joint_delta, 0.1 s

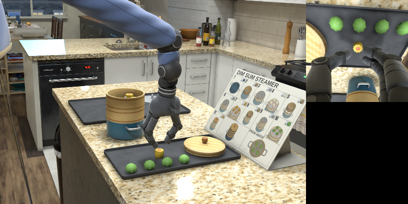R joints 96 57 -122 86 -61 14 -73, 764 -517 75, -4 16 -99, -97 -22 0, 31, tips 0 -27 177, 15 26 179, -15 25 178. Torso joints 919. Base. Camera 501 -1705 583, 18 94 -29, 98 -18 3

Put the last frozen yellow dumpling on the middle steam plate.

R486496501493511497499500t500500500i500499500m500500500 B500500500
